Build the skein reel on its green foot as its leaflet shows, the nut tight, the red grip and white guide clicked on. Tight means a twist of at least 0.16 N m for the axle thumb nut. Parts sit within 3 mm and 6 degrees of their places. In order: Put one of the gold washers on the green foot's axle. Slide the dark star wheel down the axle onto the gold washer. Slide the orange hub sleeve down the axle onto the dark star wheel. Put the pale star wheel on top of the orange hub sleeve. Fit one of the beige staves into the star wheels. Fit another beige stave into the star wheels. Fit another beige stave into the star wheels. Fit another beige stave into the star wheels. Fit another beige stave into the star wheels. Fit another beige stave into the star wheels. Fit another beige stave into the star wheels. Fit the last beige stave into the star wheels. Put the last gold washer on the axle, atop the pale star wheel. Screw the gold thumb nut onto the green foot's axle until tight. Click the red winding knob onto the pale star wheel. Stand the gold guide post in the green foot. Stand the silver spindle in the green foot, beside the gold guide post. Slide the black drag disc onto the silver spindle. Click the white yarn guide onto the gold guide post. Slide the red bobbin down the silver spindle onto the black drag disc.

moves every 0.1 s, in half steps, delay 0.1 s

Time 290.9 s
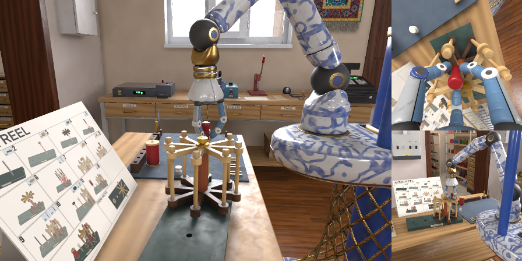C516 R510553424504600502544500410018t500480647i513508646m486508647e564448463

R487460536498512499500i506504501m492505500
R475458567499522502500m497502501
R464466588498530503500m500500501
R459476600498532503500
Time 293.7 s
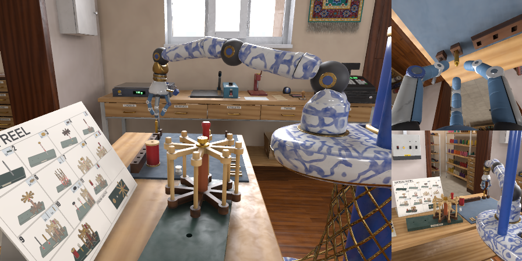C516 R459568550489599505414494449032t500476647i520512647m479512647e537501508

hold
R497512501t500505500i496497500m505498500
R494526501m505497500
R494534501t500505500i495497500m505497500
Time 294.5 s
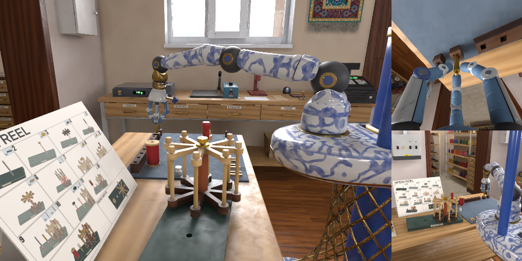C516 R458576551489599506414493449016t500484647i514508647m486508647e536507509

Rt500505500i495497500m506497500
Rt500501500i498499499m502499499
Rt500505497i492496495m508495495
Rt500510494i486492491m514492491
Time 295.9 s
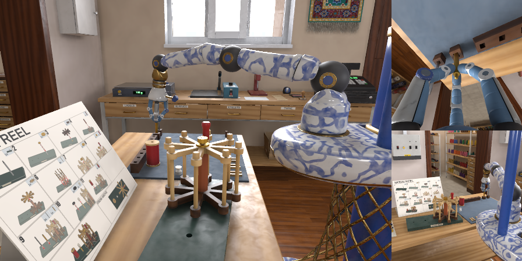C516 R458574551489599505414493449006t500488646i510505646m490505646e536506509

R504472498501500498500
R503484499
R500492500
hold
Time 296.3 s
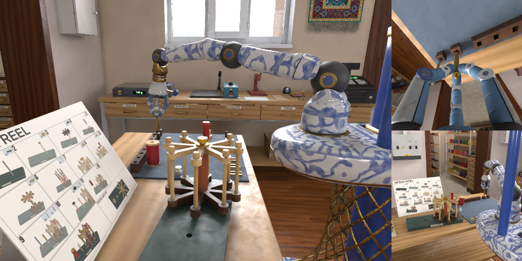C516 R459569550490599506414494449006t500488646i510505646m490505646e536503508

hold
R504482482
R509462463500498500500
R514444440500496500500
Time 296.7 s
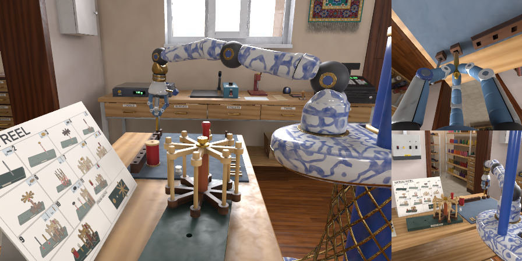C516 R459567549490599505414494449006t500488646i510505646m490505646e537500507

R518436422498494499500
R521432414498494499500
R523432410498494499500
R523432410498494499500
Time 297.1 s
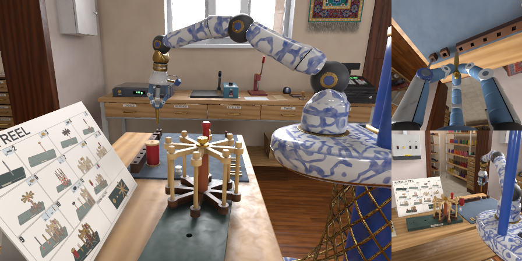C516 R462556536490599505416494446006t500488646i510505646m490505646e543478499

R521434409499494497500
R519436408499494497500
R521438405498492499500
R522446403498492499500
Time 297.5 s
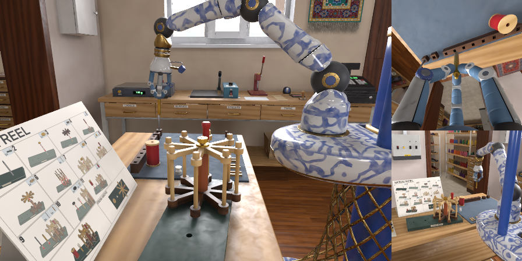C516 R467540514490599505419494442006t500488646i510505646m490505646e550463489

R523452399498494499500
R523462394499494497500
R524470393499492497500
R524480393498492499500
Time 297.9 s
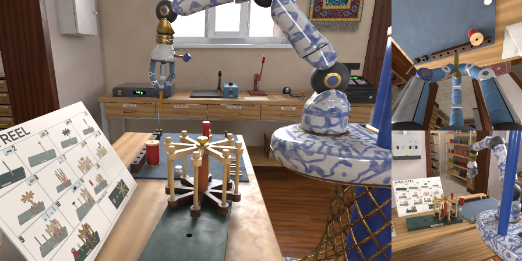C516 R472530492489599504422495438006t500488646i510505646m490505646e558454479

R524488393498492499500
R525494391498492499500
R524496390498492499500
R524498390499492497500
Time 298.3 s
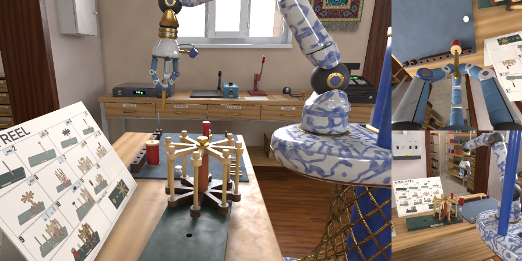C516 R477528469489599504426495433006t500488646i510505646m490505646e563449471

R525500391499494497500
R525500391498492499500
R525498391498492499500
R525498391498492499500
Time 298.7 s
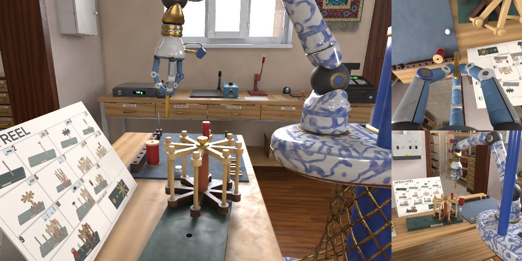C516 R482528445490599503430495429006t500488646i510505646m490505646e565447463

R526500389498492499500
R526500389498492499500
R525498391498492499500
R525500391500492500500
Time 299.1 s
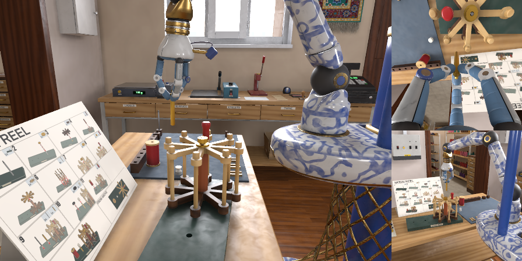C516 R488527421491600502434495425006t500488646i510505646m490505646e565449455

R525500391500494500500
R525502391498494499500
R525506391498492499500
R525518395499492502500
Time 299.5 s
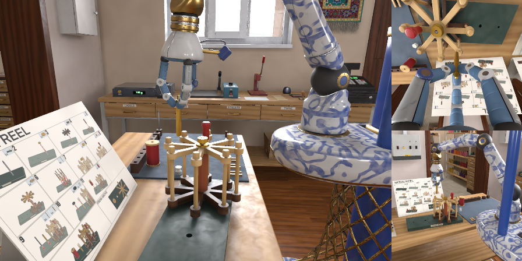C516 R493528397491600502438496422006t500488646i510505646m490505646e562453445

R522536401499492502500
R518562417498494499500
R514584440498496499500
R507598466
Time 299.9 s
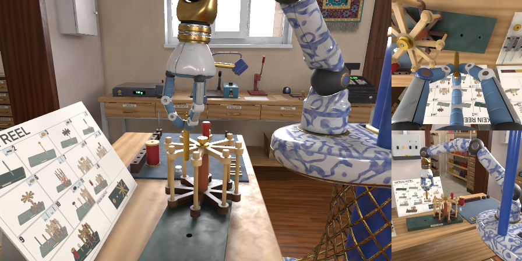C516 R497533378491600502442496419006t500488646i510505646m490505646e558460434

R503608488
R501612498m515490489
R499606502
R501586503
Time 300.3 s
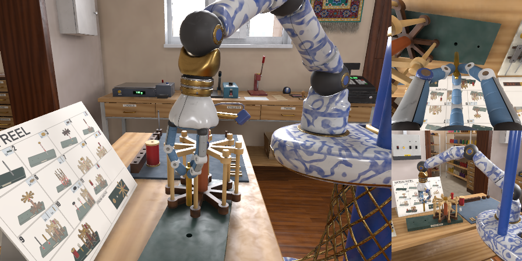C516 R499559371492600501443496418006t500488646i510505646m490505646e554468428

R501560503
R501530503
R499508502
Rm515491490
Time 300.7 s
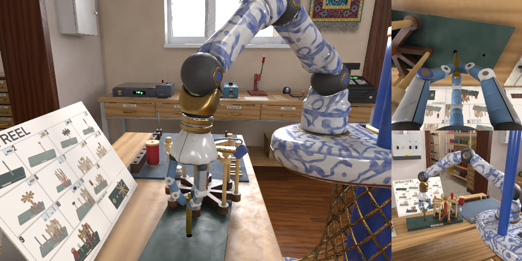C516 R499573371492600501443496418006t500488646i510505646m490505646e551473426

hold
hold
R501502503
R502506504
R502510504
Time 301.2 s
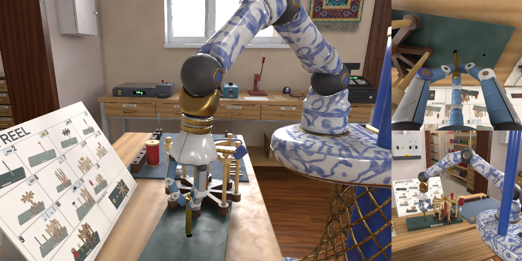C516 R499573372491600501443496418006t500488646i510505646m490505646e551473426

R502510504498500499500
R501508503
R499508502
R500508500501498498500
